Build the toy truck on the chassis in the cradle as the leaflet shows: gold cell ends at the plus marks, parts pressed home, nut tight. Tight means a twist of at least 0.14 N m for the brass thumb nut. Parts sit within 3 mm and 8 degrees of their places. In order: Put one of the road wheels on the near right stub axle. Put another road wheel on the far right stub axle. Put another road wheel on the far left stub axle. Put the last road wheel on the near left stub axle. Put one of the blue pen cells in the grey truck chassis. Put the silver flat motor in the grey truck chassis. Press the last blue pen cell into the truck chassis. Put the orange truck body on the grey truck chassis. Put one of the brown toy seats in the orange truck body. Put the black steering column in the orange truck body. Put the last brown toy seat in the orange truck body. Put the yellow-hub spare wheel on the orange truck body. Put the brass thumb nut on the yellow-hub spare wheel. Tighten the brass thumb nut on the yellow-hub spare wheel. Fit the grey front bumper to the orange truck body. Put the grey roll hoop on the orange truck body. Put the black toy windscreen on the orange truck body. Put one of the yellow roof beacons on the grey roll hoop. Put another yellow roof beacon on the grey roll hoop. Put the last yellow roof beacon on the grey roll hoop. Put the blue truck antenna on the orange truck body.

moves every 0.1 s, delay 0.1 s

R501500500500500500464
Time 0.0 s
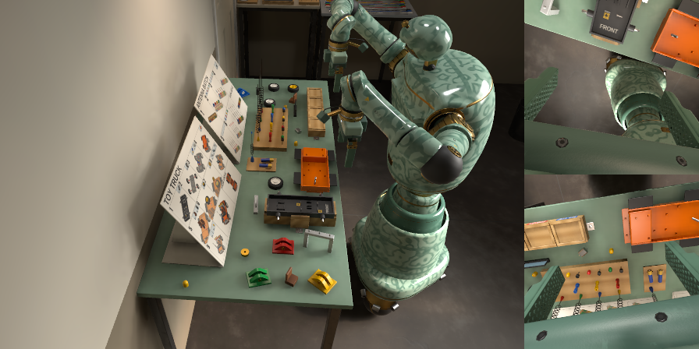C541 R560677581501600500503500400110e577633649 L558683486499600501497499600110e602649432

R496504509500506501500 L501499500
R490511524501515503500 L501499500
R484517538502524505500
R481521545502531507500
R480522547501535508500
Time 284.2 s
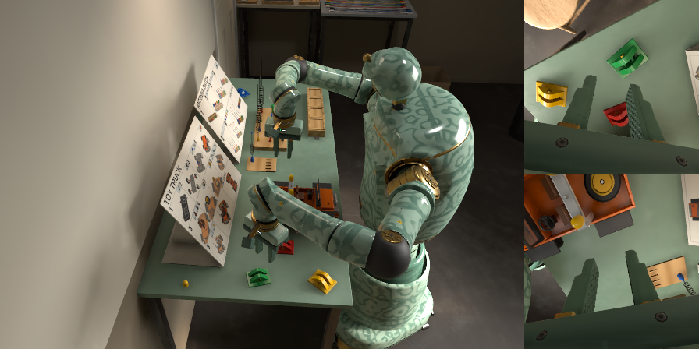C541 R511701507501600500402501522031e525661573 L501715413499600501427499569034e558656371

R483493527501508500500e506497518 L520517480500506500500
R491496515501504500500e503500509 L511509489e512514493
hold
R500500501
hold
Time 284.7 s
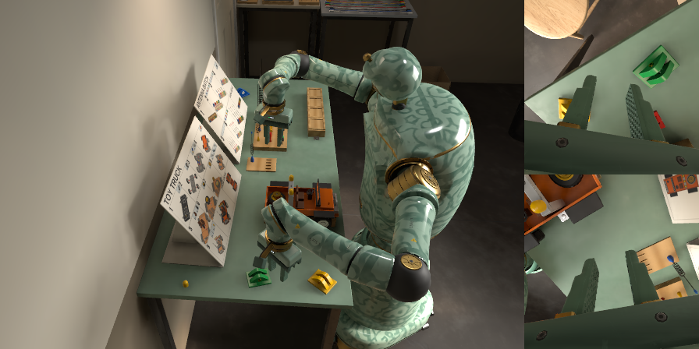C541 R505698516501600500405501532031e527659582 L507721406499600501432499574034e568665365

B500500498
B499503491
B497507478
B495511462
B494515448
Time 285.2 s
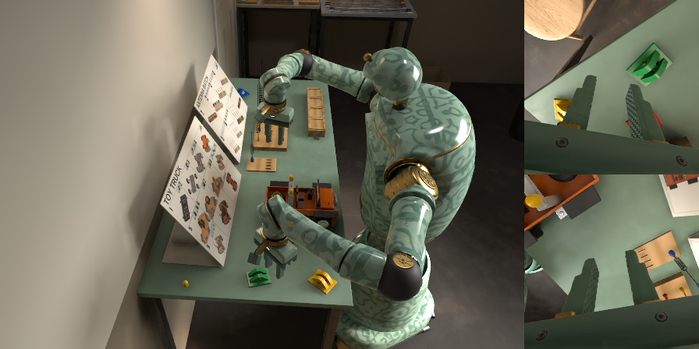C541 R507698521501600500407501537031e534659585 L503721411499600501437499578034e560665366

B493519438
B493521431
B492522428
B492522429
B493520435
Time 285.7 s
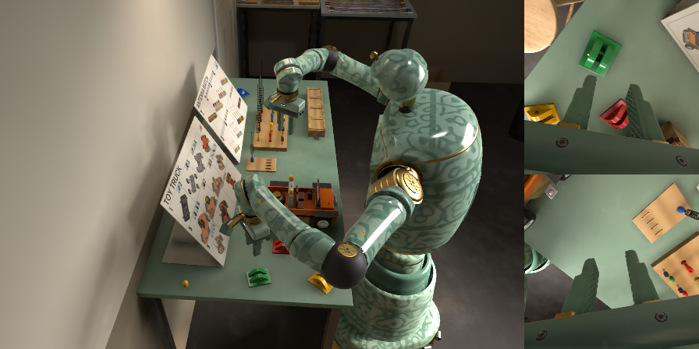C541 R518698536501600500418501557031e555659592 L489721429500600501455499589034e539665372

B494516445
B495512457
B496508473
B498504488
hold
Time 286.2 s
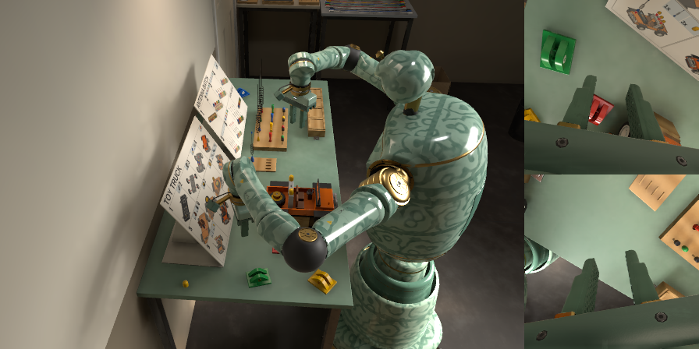C541 R527698545501600500428501569031e575659594 L482721444500600501470499595034e520665381

hold
hold
hold
hold
hold
L498499498
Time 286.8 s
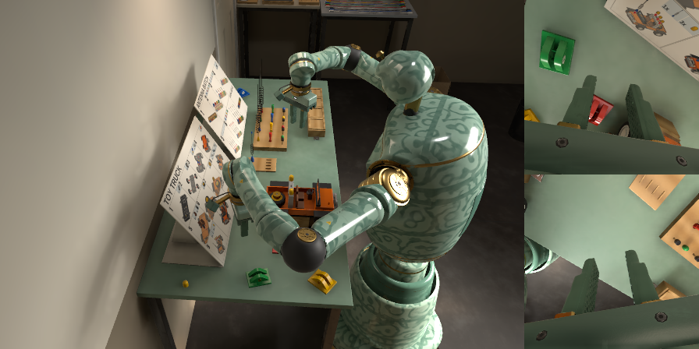C541 R527698545501600500428501569031e576659594 L482721444500600501470499595034e519665381

L487499488500502500500
L473500476500503500500
L461500466500505500500
L454500460500507500500
L451501458500508500500
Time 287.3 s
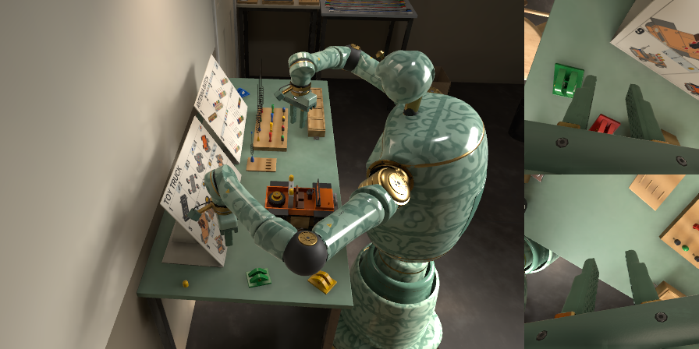C541 R527698545501600500428501569031e576659594 L470721433500600501476499597034e520666380

L449502458499508501500
L448507460499508501500
L451515466500508501500e481498524
L466531484500507501500e482505523
L481543502499506502500
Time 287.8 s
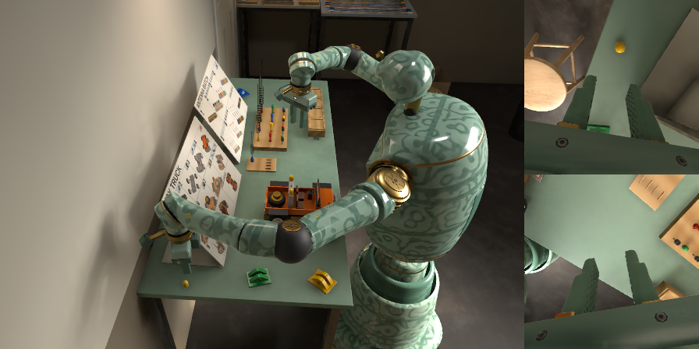C541 R527698545501600500428500569031e576659594 L444726414501600502490498599034e513666388

L493544509499505502500
L498534507
L500519504
L500506502500501501500
L500500501
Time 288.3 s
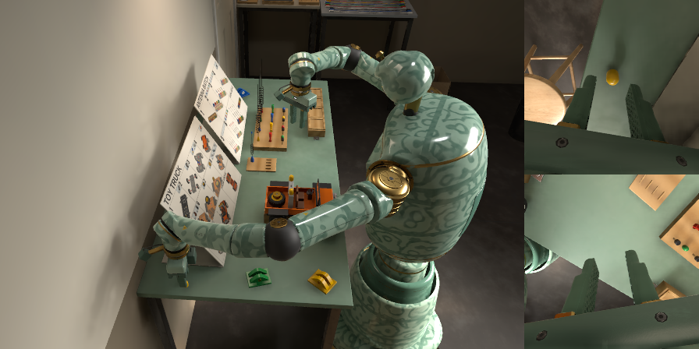C541 R527698545501600500428501569031e576659594 L441743417500600501496499600034e508672394

hold
L501501500
L501507500
L501514500
L501518500
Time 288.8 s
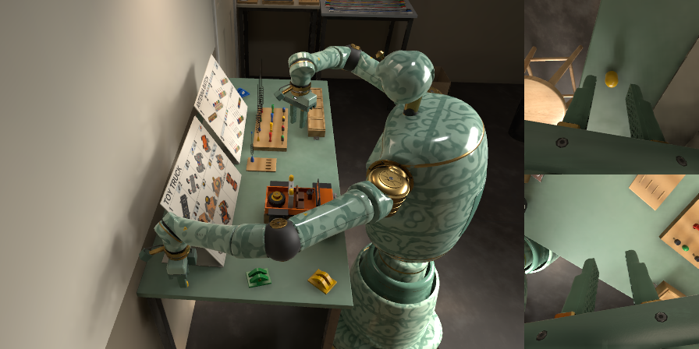C541 R527698545501600500428501569031e576659594 L441745417499600501496499600034e508673394

L500516500
L500510500
hold
hold
L501499500
L501499500500500500466
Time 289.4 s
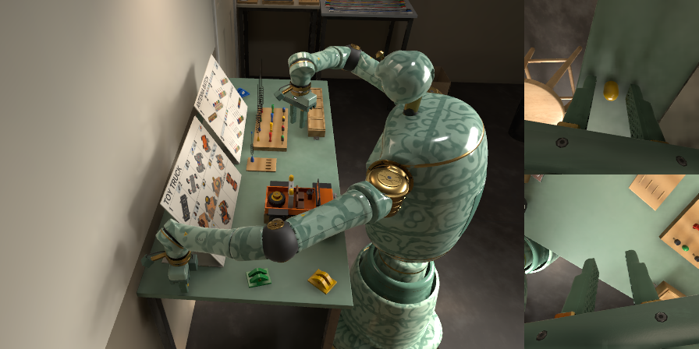C541 R527698545501600500428501569031e576659594 L441751417499600501496499600034e507675395

hold
hold
hold
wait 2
L500482498500503500500
L501462496500507500500
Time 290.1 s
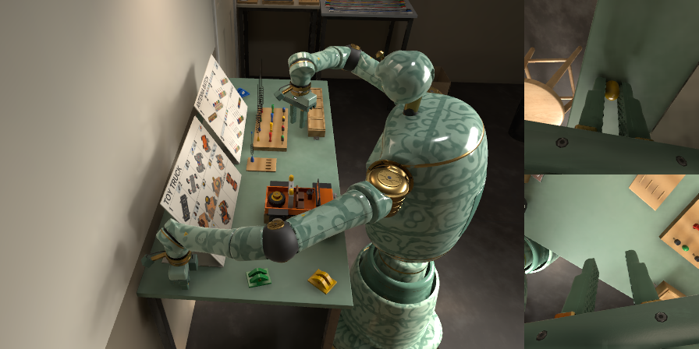C541 R527698545501600500428501569031e576659594 L441750417500600501496499600015e508675395

L501446493500512500500e508481490
L502439491500516500500e506479492
L503436492500519500500e507479493
L506437499500520499500
L514446517499521499500
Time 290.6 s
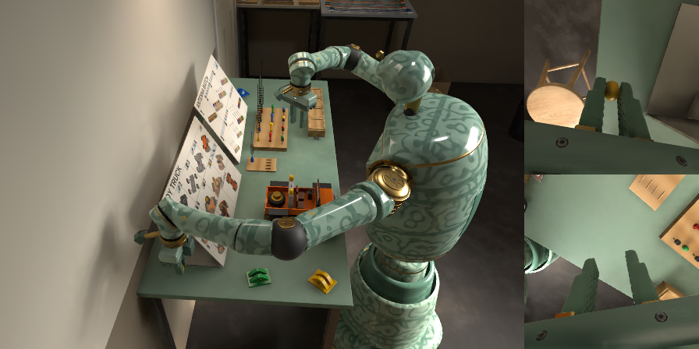C541 R527698545501600500428501569031e576659594 L441724413498600502519499598015e511666390

L521457536499522499500
L525473550499523500500
L527487557500524499500
L529496560500525499500
L531498561500525499500
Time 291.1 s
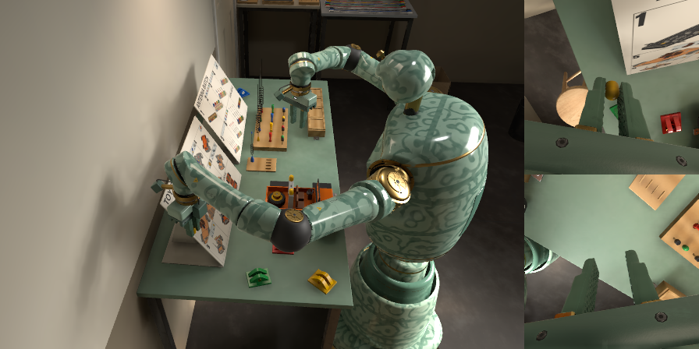C541 R527698545501600500428501569031e576659594 L453705435499600501560500580015e511660392

L535499558501525499500e493490516
L541500555501525499500e494491514
L547500549501524499500
L552500544500524499500
L557500537500523499500
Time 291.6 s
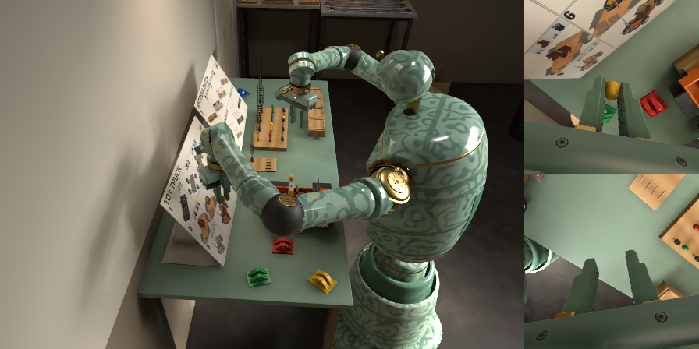C541 R527698545501600500428501569031e576659594 L471705461499600501586501551015e508656398

L560500532500523499500
L563500528501522499500
L563500525501521499500
L561503523500518499500
L556506521500516499500
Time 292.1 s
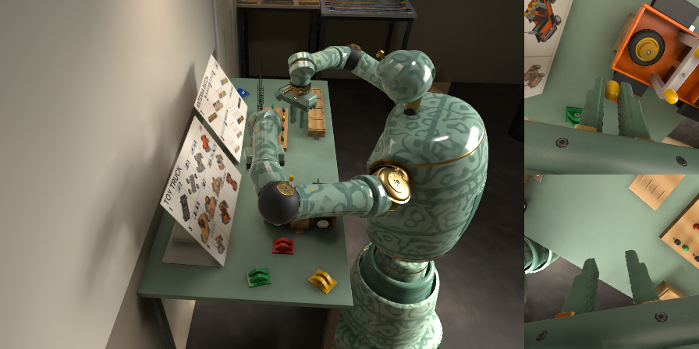C541 R527698545501600500428501569031e576659594 L501705477498600501599502513015e506653404

L542512516500512499500
L527516510500508499500
L514512505
L506504501501502499500
L502500500
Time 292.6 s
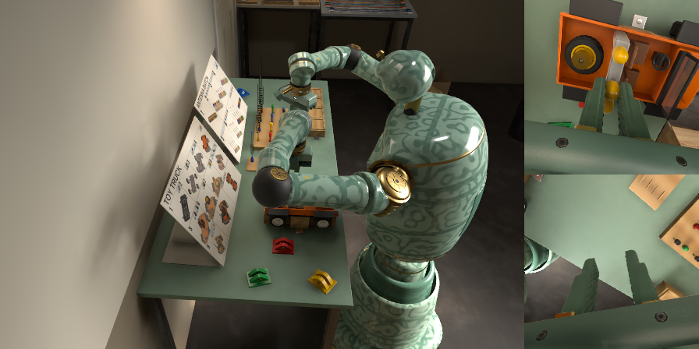C541 R527698545501600500428501569031e576659594 L519711484499600500600501495015e503651414

hold
L500500500
L500502500
L500504500500499499500
L500504500
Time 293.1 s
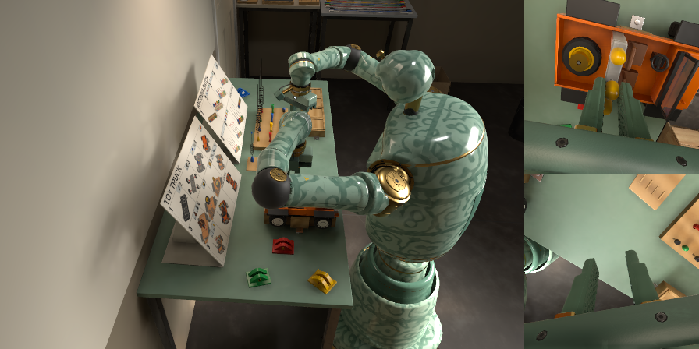C541 R527698545501600500428501569031e576659594 L520712484500600501600500494015e503652414

L500504500
L501505500
L501506500
hold
hold
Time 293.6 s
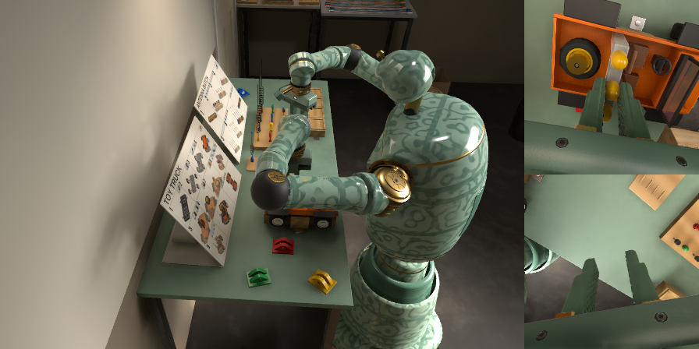C541 R527698545501600500428501569031e576659594 L520715484500600501600500495015e502654414

L501500500
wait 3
L500501500
L500503500
L501505500
L501507500
L501509500
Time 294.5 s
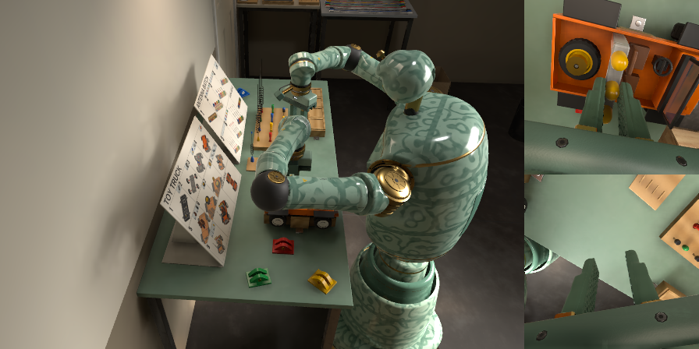C541 R527698544501600500428500569031e576659594 L520715484500600501600500495015e502655414

L501510500
hold
hold
L501505500
L501502500
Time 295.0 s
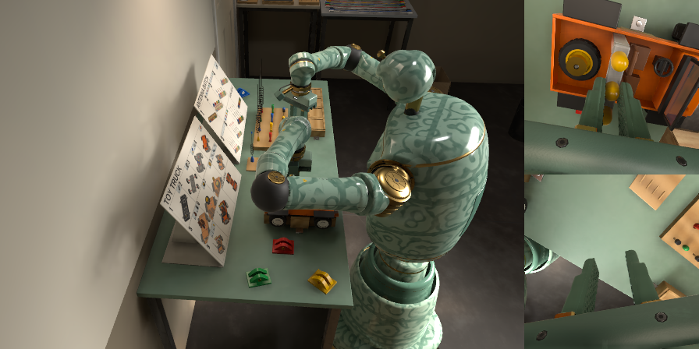C541 R528698544501600500428501569031e576659594 L520716484500600501600500494015e502655414

L501499500
L501497500
L501496500
hold
hold
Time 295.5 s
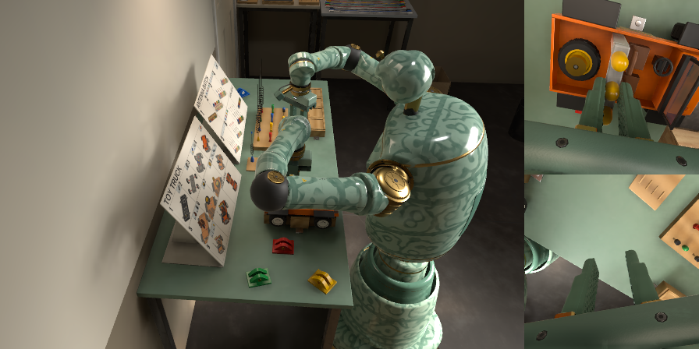C541 R527698545501600500428501569031e576659594 L520715484500600501600500494015e502654414

hold
L500498500500500500516
hold
hold
hold
hold
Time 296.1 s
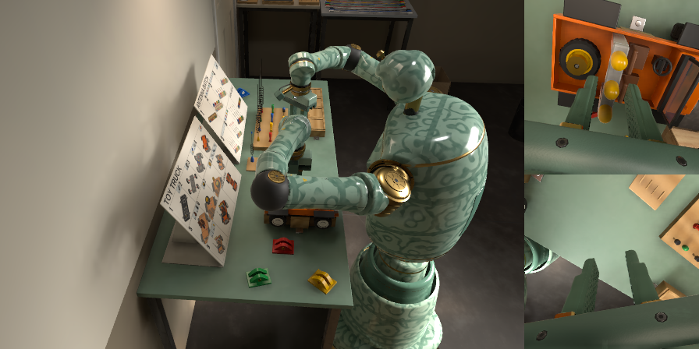C541 R527698545501600500428501569031e576659594 L520715484500600501600500494031e502654414

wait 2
R487502504500506500500 L501485500
R471505509500513500500 L499470497500499500500
R458507514500520500500 L493462486500493500500
R452509516501525501500 L486464472500485500500
R448510517501528501500 L480474458500479500500
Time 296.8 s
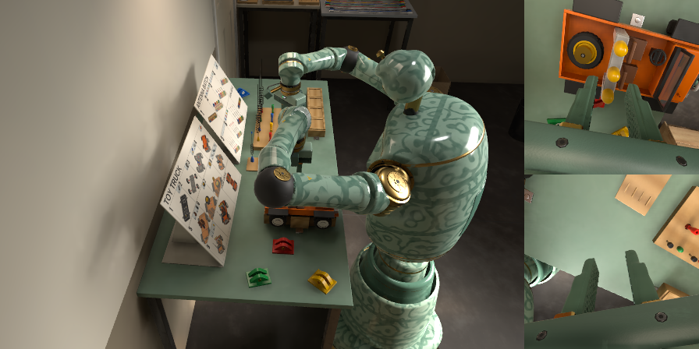C541 R514701549501600500444501583031e570660588 L518703481500600501600500501031e507648406

R447511517501530501500 L476485450500477500500
R450512517501528501500 L475494449499478499500
R456514515501523501500 L477498453499480499500
R470517512501516502500 L482500461499484500500
R483518507501510502500 L487501470499489501500
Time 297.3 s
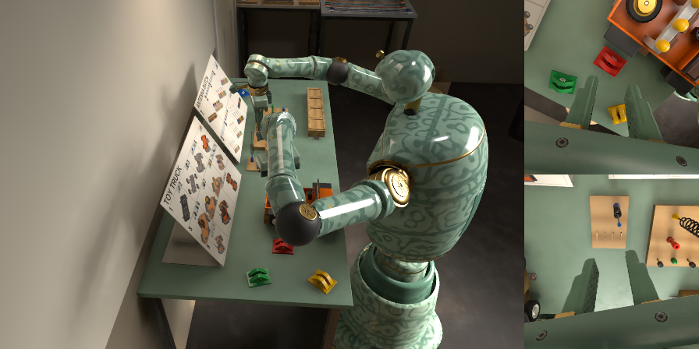C541 R491706557502600500484500599031e560662570 L507697458501600502594498535031e517654387

R492512504 L493500483
L497500494499498500500
hold
R501500500
hold
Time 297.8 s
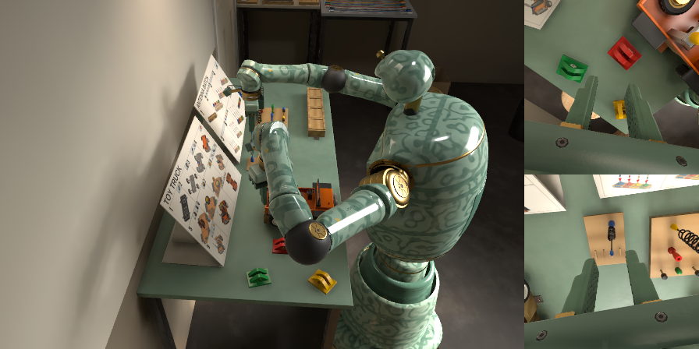C541 R486711559500600501493499600031e558665565 L503697450500600502589499545031e521658381

hold
R500514500
R499529501500500499500
R500541502
R500545501e500530505
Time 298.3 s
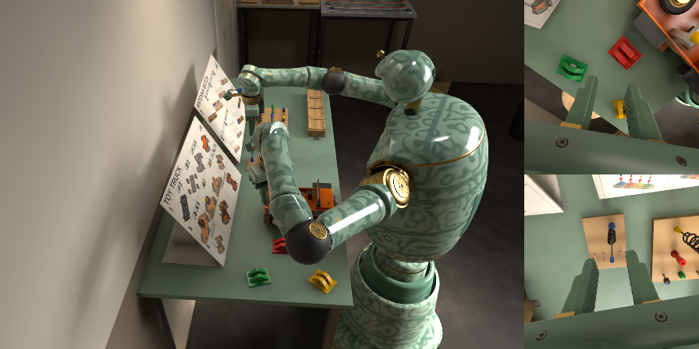C541 R486717559501600501493499600031e557668565 L503697450500600502589499545031e521658381

R501540500
R500531500
R500516500
R501505500
hold
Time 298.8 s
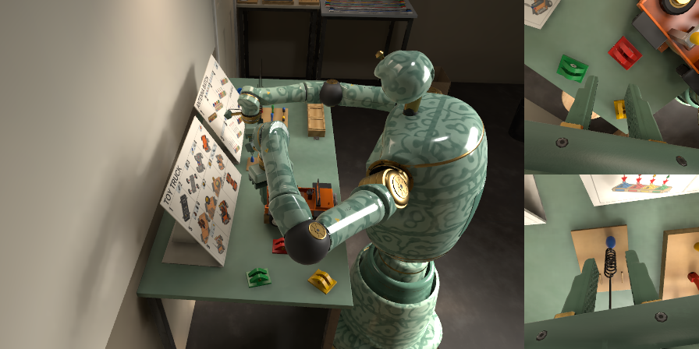C541 R486736559501600501493499600031e557680566 L503697450500600502589499545031e521658381

hold
R500500500500500500469
hold
hold
hold
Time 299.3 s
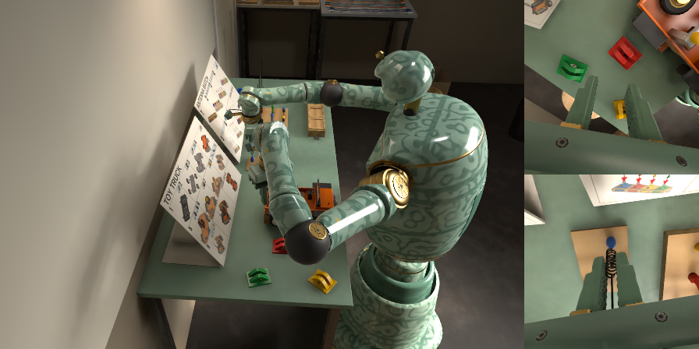C541 R486736559501600501493499600011e557680566 L503697450500600502589499545031e521658381

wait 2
R501490500
R501477500
R501460500500501500500
R501447498
R502438495500501500500
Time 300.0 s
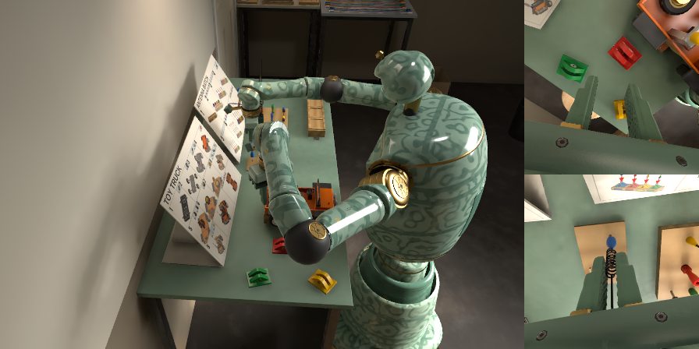C541 R486727559501600501493499600011e557675567 L503698450500600502589499545031e521658381

R506437491500501500500
R514442480500502500500
R523451469
R532466460500502499500
R537480453e508494515
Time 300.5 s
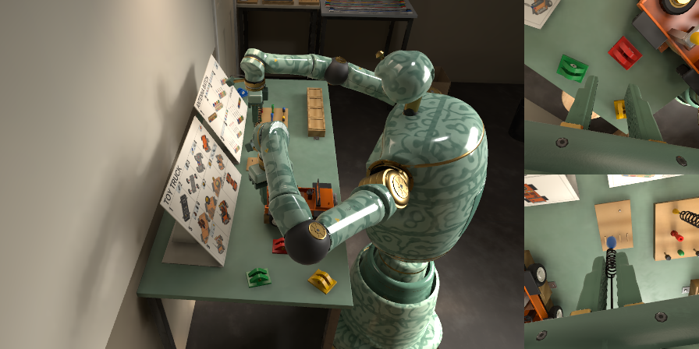C541 R491697551500600501496499600011e560657567 L503698450500600502589499545031e521658381

R540491449500502499500
R541497448
R541500447499502500500
R541501447499502500500
R541501447499502499500e492511486
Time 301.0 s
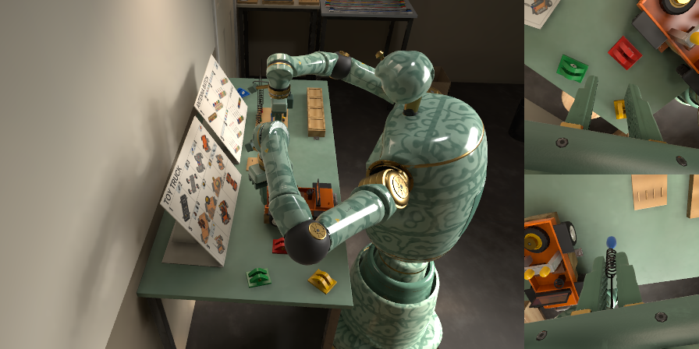C541 R511691525500600502499498600011e562656571 L503697450500600502589499545031e521658381

R542501447499502499500
R541501447
R541501447500502499500e492500471
R541504447e492500466
R540509448499502500500e493502466
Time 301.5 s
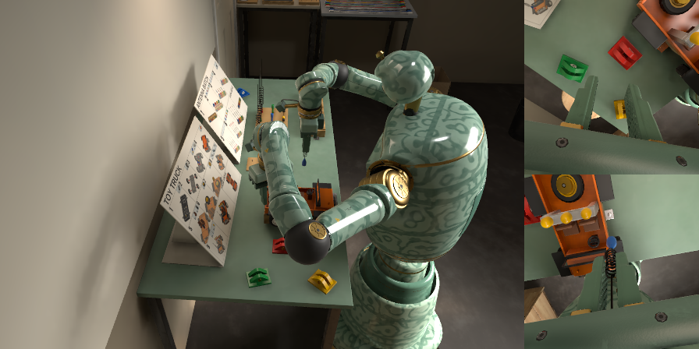C541 R532692498500600502503498600011e557658560 L503697450500600502589499545031e521658381

R536519454e493512469
R529528462499501500500e494518474
R519533476e495521483
R509530489e497519495
R503518497
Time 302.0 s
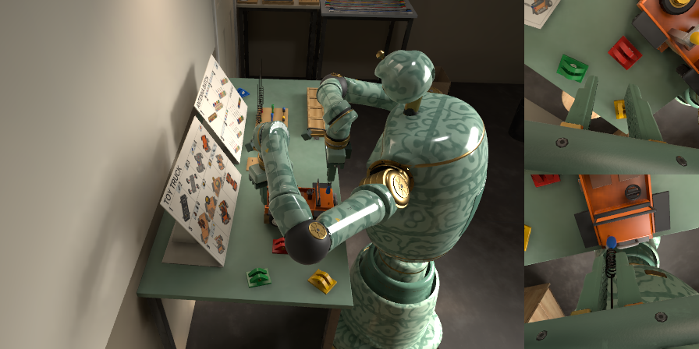C541 R548703477500600502505498600011e554664545 L503697450500600502589499545031e521658381

R501506499
R501501499
hold
hold
R501501500
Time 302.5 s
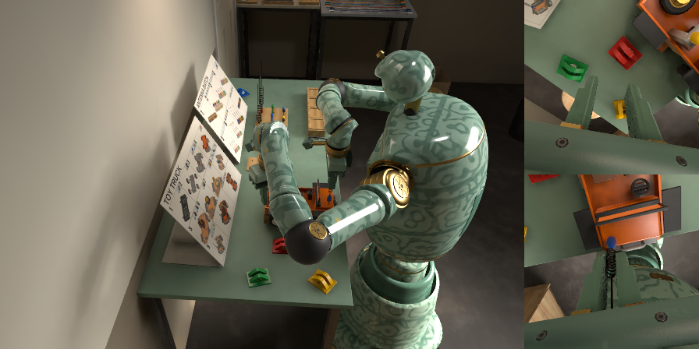C541 R549708476500600501505499600011e554667545 L503697450500600502589499545031e521658381

R502503500
R501504500
R500504501
R500505501
R501506500
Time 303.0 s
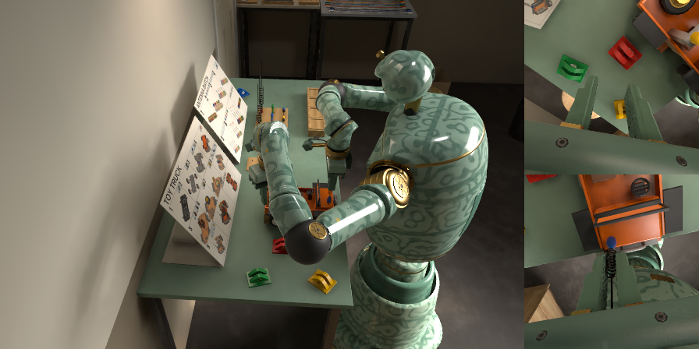C541 R549710476500600501505499600011e554669545 L503697450500600502589499545031e521658381

R501506499
R501505500
R500506500
R500506500
R500508500
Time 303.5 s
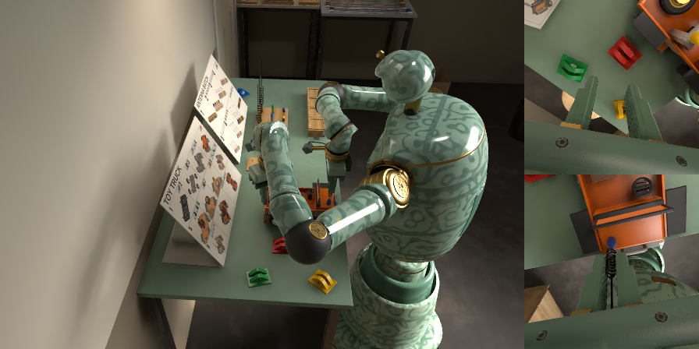C541 R549712476500600501505499600011e554670546 L503697450500600502589499545031e521658381

R500510500
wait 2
R500505500
R500501500
R500498500
R500496500
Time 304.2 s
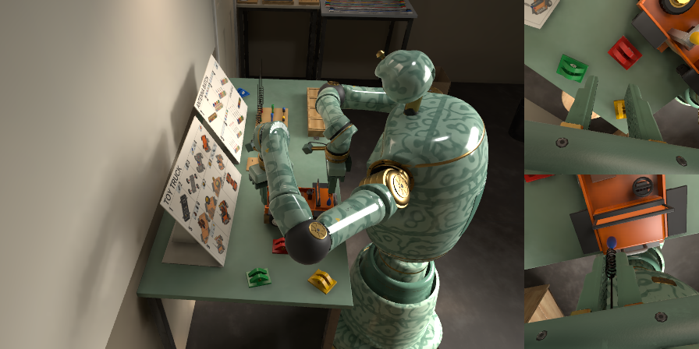C541 R549712476500600501505499600011e554670546 L503698450500600502589499545031e521658381

L501499500
hold
hold
R501498500500500501516
hold
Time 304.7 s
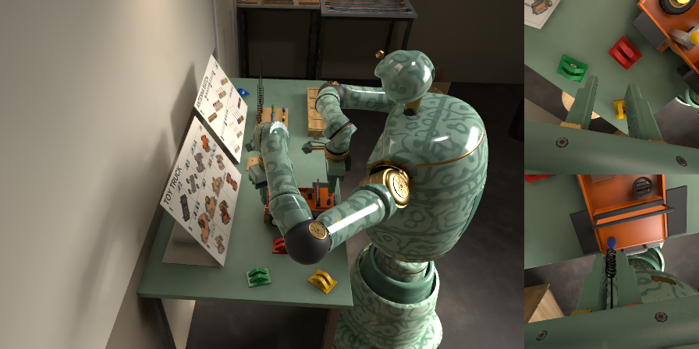C541 R549712476501600501505499600011e554670546 L503697450500600502589499545031e521658381

hold
hold
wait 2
R501482500
R501463500
R501447500
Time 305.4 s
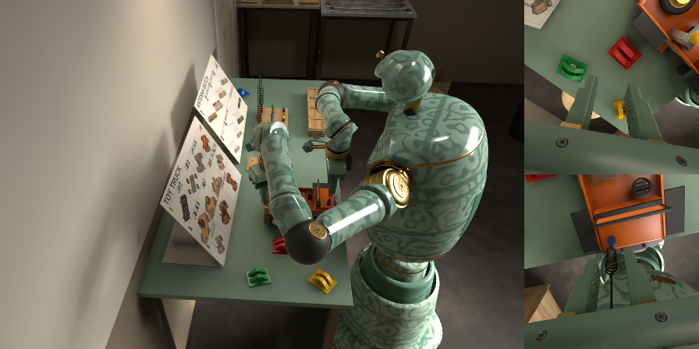C541 R549709476500600501505499600027e554668545 L503698450500600502589499545031e521658381

R501441503
R502442514
R502447527
R503454536
R503460537
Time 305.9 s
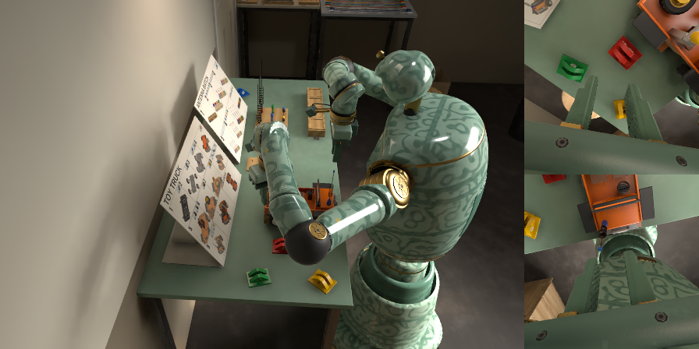C541 R549680482499600501505499600027e559647549 L503697450500600502589499545031e521658381

R502469532
R501477524
R501488514
R501496505
hold
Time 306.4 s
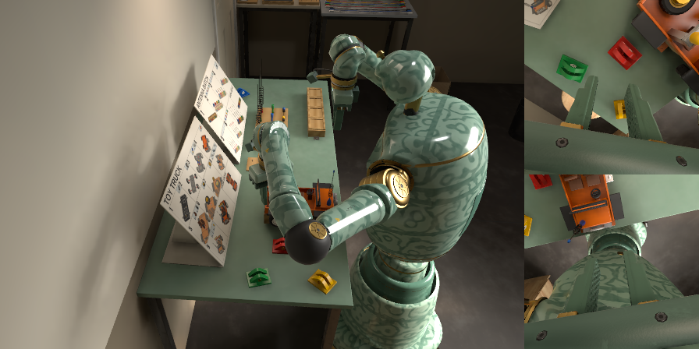C541 R550665496500600500505500600027e566636560 L503697450500600502589499545031e521658381

hold
hold
hold
hold
hold
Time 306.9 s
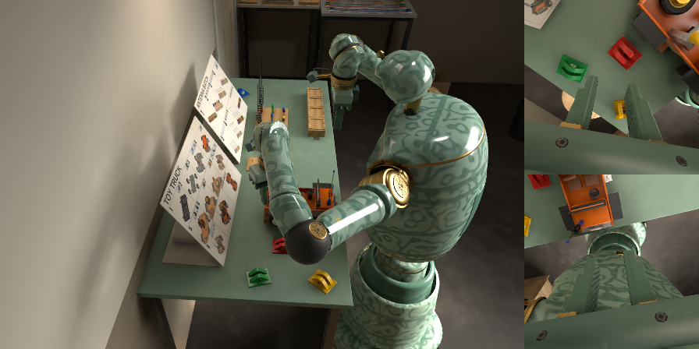C541 R550665496500600501505499600027e566636560 L503697450500600502589499545031e521658381

hold
hold
hold
hold
